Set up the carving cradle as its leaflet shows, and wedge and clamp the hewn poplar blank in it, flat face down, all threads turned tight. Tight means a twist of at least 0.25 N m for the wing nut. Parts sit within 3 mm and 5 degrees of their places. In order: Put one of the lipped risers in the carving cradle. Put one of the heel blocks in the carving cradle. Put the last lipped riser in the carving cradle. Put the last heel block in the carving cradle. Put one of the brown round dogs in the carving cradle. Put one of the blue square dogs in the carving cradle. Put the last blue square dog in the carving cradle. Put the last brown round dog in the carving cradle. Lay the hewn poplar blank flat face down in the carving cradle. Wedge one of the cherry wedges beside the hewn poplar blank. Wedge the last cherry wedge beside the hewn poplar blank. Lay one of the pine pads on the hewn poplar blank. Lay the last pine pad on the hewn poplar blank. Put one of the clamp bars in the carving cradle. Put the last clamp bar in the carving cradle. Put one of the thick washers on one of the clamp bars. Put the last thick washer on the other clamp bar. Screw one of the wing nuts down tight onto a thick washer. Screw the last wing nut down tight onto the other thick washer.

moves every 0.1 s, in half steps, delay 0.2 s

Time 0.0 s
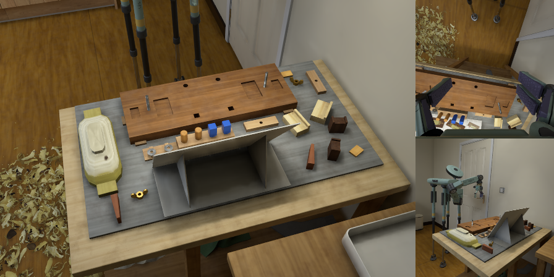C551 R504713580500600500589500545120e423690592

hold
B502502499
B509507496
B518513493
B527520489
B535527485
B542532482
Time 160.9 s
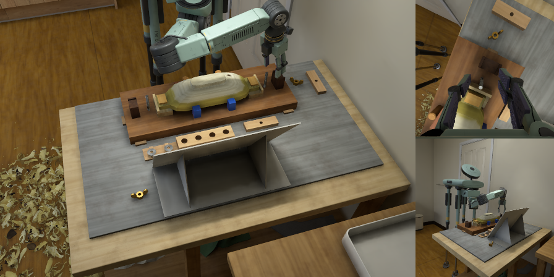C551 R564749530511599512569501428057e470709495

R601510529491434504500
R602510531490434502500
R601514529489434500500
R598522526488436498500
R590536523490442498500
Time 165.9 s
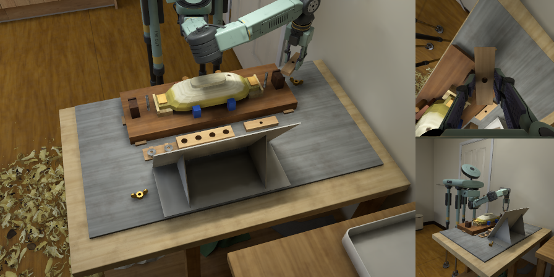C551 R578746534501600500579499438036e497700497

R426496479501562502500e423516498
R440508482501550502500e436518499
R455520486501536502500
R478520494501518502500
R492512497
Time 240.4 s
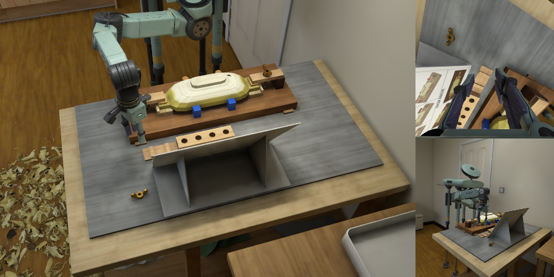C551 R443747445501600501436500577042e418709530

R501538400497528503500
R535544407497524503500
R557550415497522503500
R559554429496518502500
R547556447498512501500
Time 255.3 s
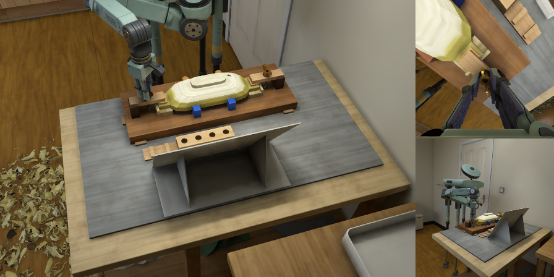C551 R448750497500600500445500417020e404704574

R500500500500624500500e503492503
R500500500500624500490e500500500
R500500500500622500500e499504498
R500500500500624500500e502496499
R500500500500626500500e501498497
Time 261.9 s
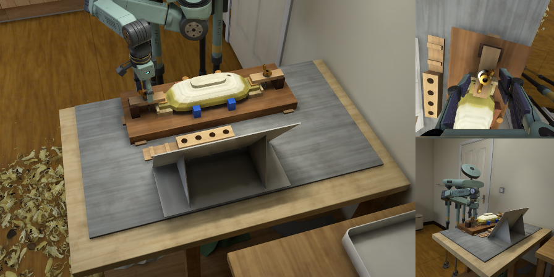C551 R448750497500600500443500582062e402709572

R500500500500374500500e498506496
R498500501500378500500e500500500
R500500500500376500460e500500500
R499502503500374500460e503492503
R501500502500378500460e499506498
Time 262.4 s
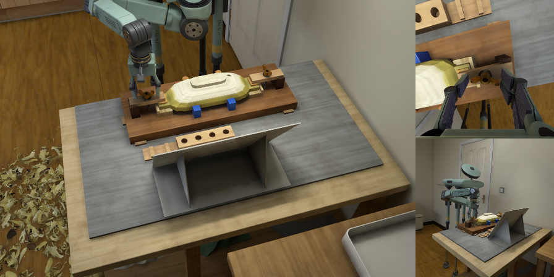C551 R448750497500600500401500486065e402709572

R498500501500400500460e500500500
R499500498500426500463e503490503
R500500500500484500500
R500500500500538500500
R500500500500586500500e508474509
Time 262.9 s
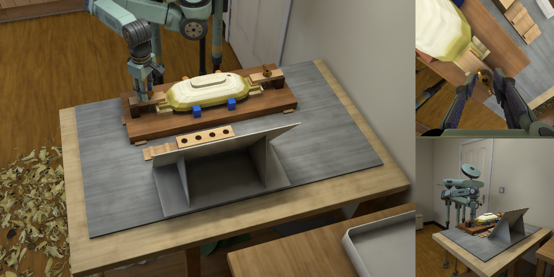C551 R448750497500600500453500411033e402708573

R500500500500612500500
R500500500500624500500e508478508
R500500500500626500500e505488502
R500500500500626500490e499504498
R500500500500624500500e501502497
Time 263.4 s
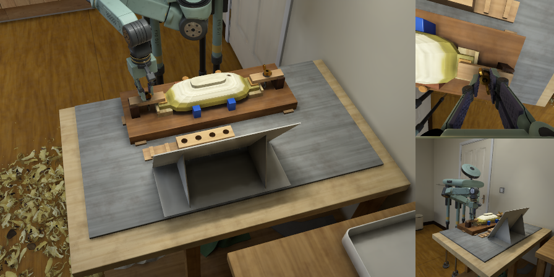C551 R448750497500600500407500463020e405701575

R500500500500622500500e499502498
R500500500500624500500e498506494
R500500500500626500500e502496499
R500500500500624500500e503496501
R500500500500624500500e500504496
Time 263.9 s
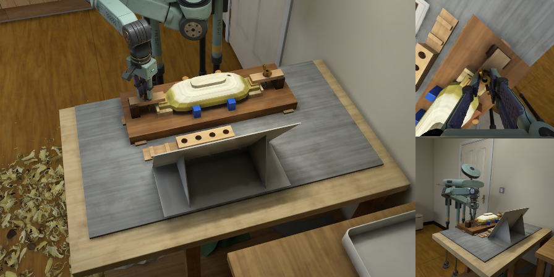C551 R448750497500600500425500567020e404702575

R499500498500622500500e500502496
R499500498500604500500e498506494
R499500498500576500500e499500498
R499500498500542500500
R499498498500516500500
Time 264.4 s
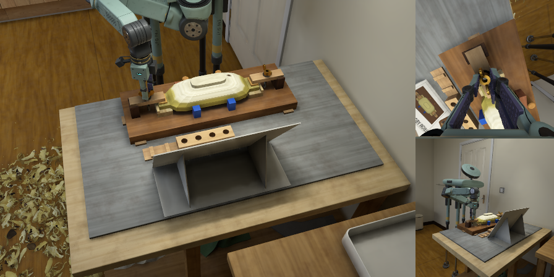C551 R448750497500600500521500598020e404702575

hold
hold
R499498498500472500540
R499498498500442500540
R502500499500410500540e485546480
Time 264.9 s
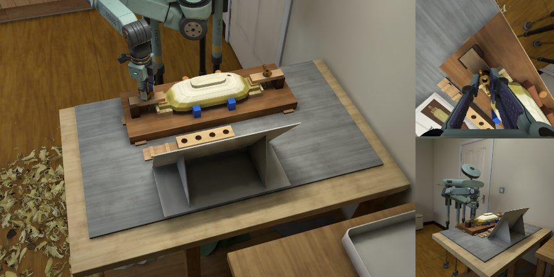C551 R448750497500600500539500592020e405701575

R503502501500390500538e489536485
R501502502500380500500e496518491
R501500502500376500500e502498499
R501500502500376500500e502496499
R500500500500376500500e499502498
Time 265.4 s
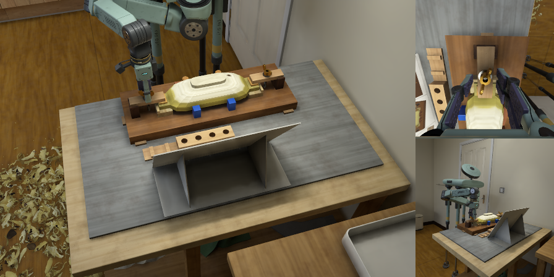C551 R448750497500600500462500592053e402709572

R500500500500374500500e500500500
R500500500500376500500e502498499
R499500503500376500500e501498502
R499500503500378500460e498506501
R498500501500376500460e501498502
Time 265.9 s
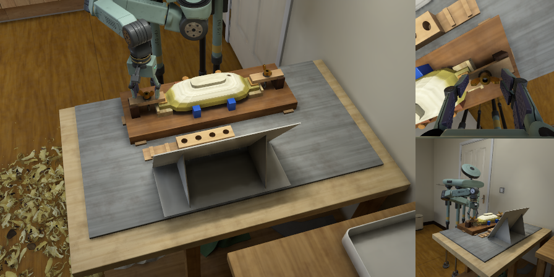C551 R448750497500600500400500507065e402708572

R500500500500378500460e500500500
R500500500500400500460e504488505
R500502500500426500460
R500500500500484500500e504488505
R500500500500540500500
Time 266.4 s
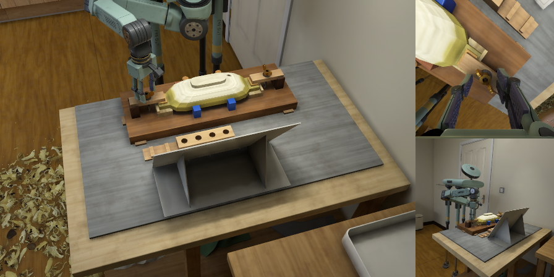C551 R448750497500600500445500417045e402708573

R500500500500586500500e509470511
R500500500500610500500
R500500500500624500500e507482506
R500500500500624500500e503492503
R500500500500624500490e498504496
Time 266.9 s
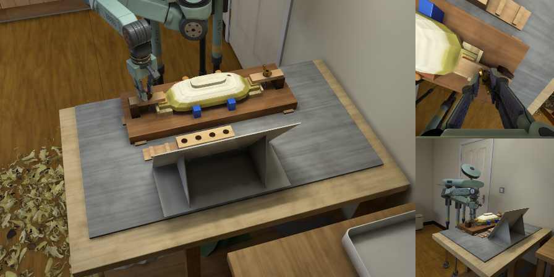C551 R448750497500600500417500444020e404702575

R500500500500622500500e499502498
R500500500500624500500e499502498
R500498500500624500500e502498499
R500498500500624500500e504494498
R500498500500622500500e501500497
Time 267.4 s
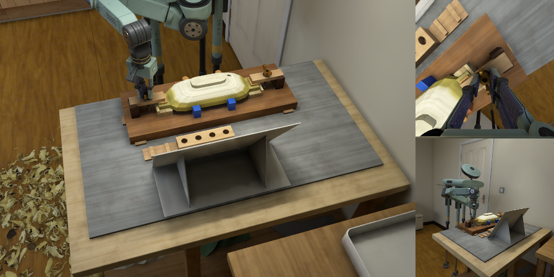C551 R448750497500600500413500549020e404702575

R499498498500624500500e498506494
R499498498500622500500e502496499
R499498498500602500500e502496499
R499498498500576500500e498506496
R499498498500544500500
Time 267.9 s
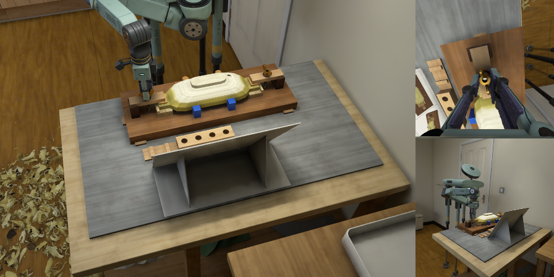C551 R448750497500600500504500600020e404702575

R499498498500516500500
hold
hold
R499498498500472500540
R499498498500442500540
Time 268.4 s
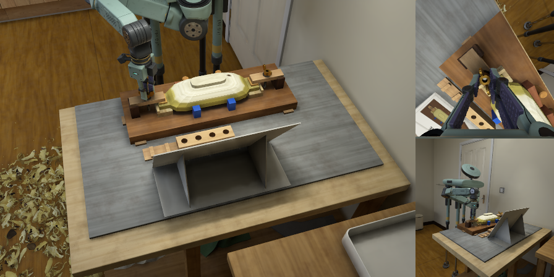C551 R448750497500600500539500592020e404702575

R502500499500410500540
R503502501500388500539e492528486
R501502502500378500500e496518491
R501500502500378500500e499504498
R500500500500378500500e503492501
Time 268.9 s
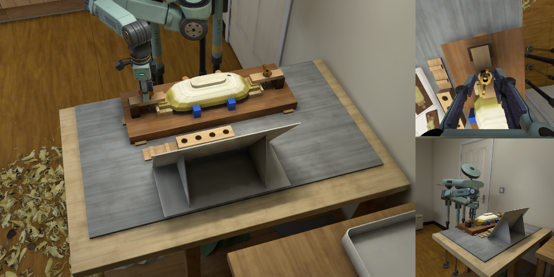C551 R448750497500600500493500600039e402708573

R500500500500376500500e501498497
R501500502500376500500e501498502
R501500502500376500500e499504498
R499500503500378500500e500502500
R500500500500376500460e502494504
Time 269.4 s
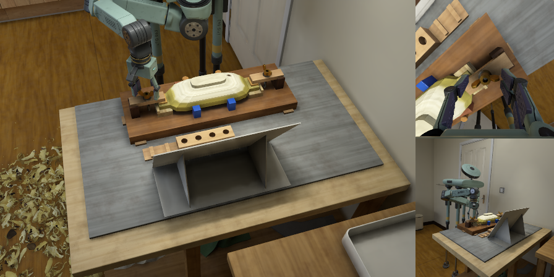C551 R448750497500600500408500539066e402709572

R498500501500374500460e500502500
R498500501500382500460e500500500
R500500500500400500500
R500500500500428500500e500500500
R500500500500484500460
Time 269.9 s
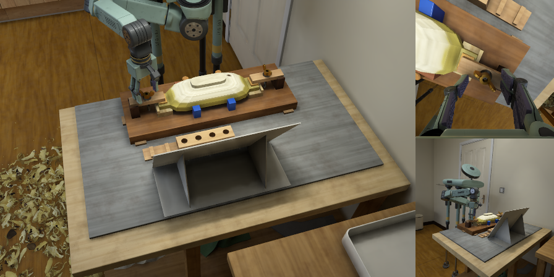C551 R448750497500600500431500427066e402709573

R500500500500540500460
R500500500500586500465e516452517
R500500500500610500500e514460513
R503500501500622500500e509478507
R504500498500624500500e503494501
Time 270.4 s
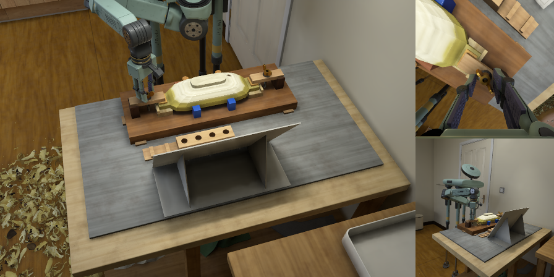C551 R448750497500600500431500428031e404704574

R501500497500622500500e501498497
R501500497500626500500e498506494
R501500497498624501500e500500500
R501500497498622501490e502496499
R501500497498624501500e500502496
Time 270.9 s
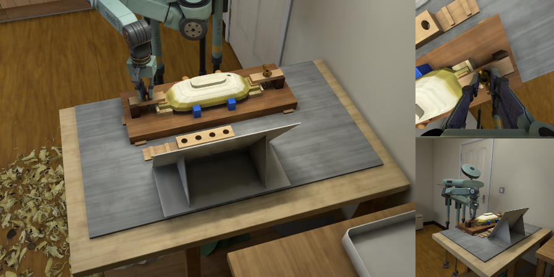C551 R448751497500600501404500529020e405702575

R498500496500624500500e498504496
R498500496501622502500e501498497
R498500496501620502500e501498497
R497500499501604502500e499502498
R497500499501576502500
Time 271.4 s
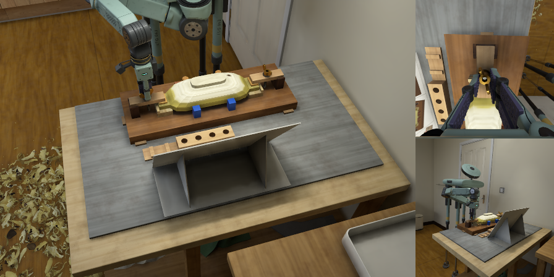C551 R448751497500600501482500598020e405702575

R497498499501544502500
R497498499501516502500
hold
hold
R497498499500474500540
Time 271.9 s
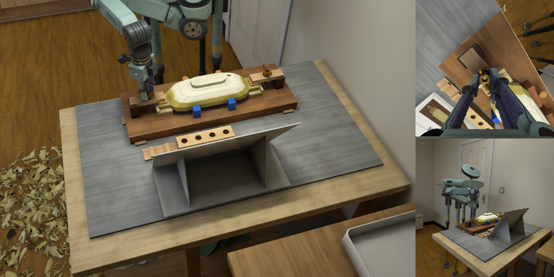C551 R448751497500600501539499592020e405700576

R497498499500442500540
R499500498500410500540
R502502499500390500539
R503502501500376500500e491530489
R501500502500378500500e499504498
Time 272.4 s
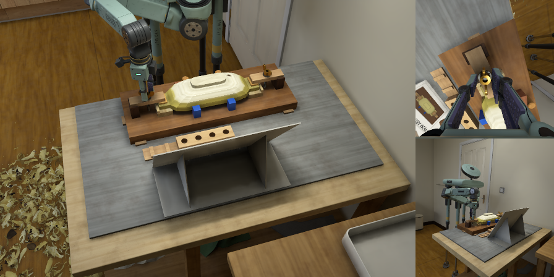C551 R448750497500600500505500600034e403705574

R501498502500376500500e499504498
R500500500500376500500e500500500
R500502500500378500500e500496504
R501500502500378500500e499498503
R501500502500376500500e499500503
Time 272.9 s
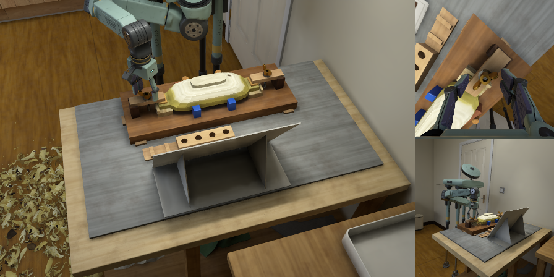C551 R448751497500600501413500548065e402709572

R500500500500378500460e497508499
R498500501500376500460e501500502
R498500501500382500460e502492506
R499500503500400500460e502490506
R500500500502426499460
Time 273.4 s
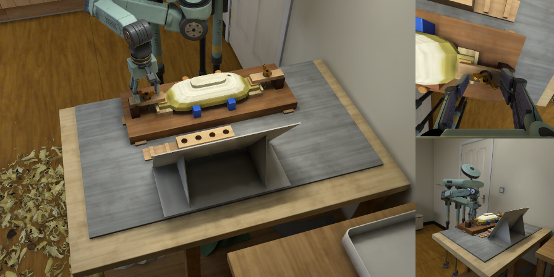C551 R448751497500600500417500444062e402709572

R500500500500484500467
R502500499500538500500
R501500502500586500500
R503500501500610500500e513460516
R503500501500622500500e508478509
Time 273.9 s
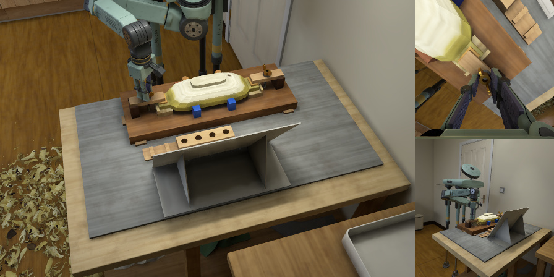C551 R448751497499600500444500417021e403707573

R503498501500624500500e507484506
R503498501500624500490e503494501
R502498499500626500500e500498500
R502498499500626500500e498504496
R502498499500628500500e500498500
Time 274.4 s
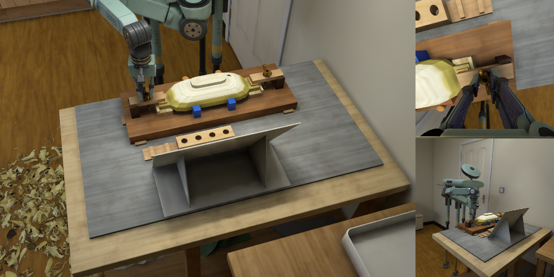C551 R448751497500600500400500506020e405701575

R502498499500628500500e500498500
R502498499500626500500e498506496
R500498500500626500500e502498499
R500498500500622500500e502498499
R500498500500604500500e503494501
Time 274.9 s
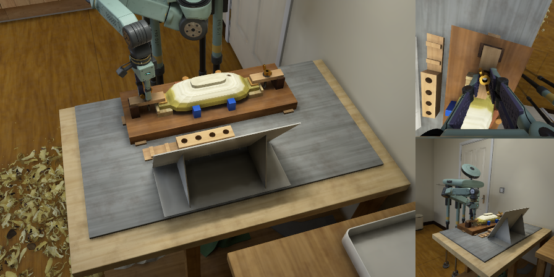C551 R448751497500600500460500592020e405702575

R500498500500578500500e496512495
R500498500500542500500
R500498500500518500500e497510493
hold
hold
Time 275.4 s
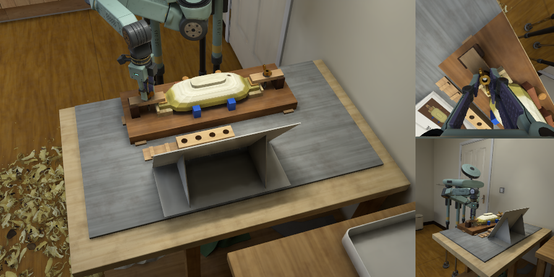C551 R448751497500600500538500593020e404703575

R500498500500472500540
R500498500500442500540
R502500499500410500540
R502502499500388500539e493522490
R500502500500378500500e498506496
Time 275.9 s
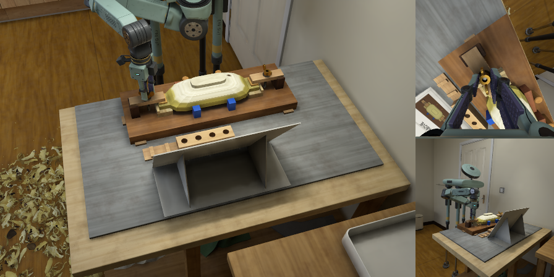C551 R448751497500600500522500598027e403706574

R501500502500376500500e499504498
R501500502500378500500e500500500
R501500502500376500500e501498502
R501500502500376500500e501496502
R500500500500376500500e501496502
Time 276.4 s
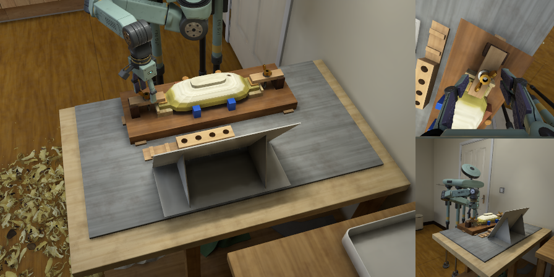C551 R448751497500600500426500567066e402709572

R500500500500378500500e499504498
R498500501500378500460e501500502
R498500501500378500460e502496504
R498500501500378500460e501498502
R500500500500400500460e498508496
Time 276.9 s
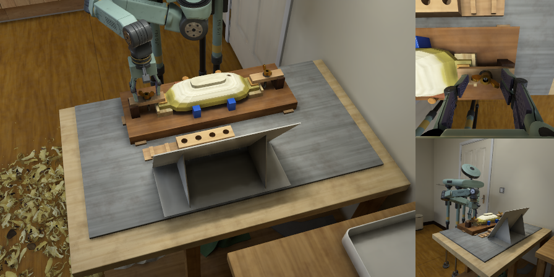C551 R448751497500600500407500464065e402709572

R500500500500428500460e503490503
R500500500500478500468
R501500502500526500500e510466513
R500500500500564500500e508478508
R501500502500584500500
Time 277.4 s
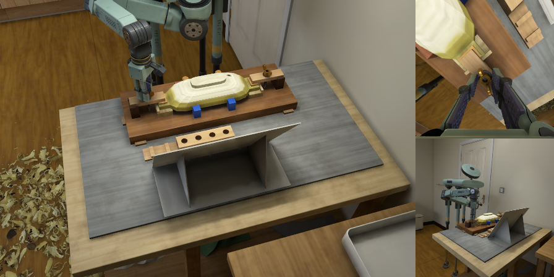C551 R448751497500600500456500410029e403707573

R501500502500594500500e508480508
R501500502500596500500e503490503
R501500502500596500500e503494501
R501500502500592500500e505490502
R501500502500580500500e499504498
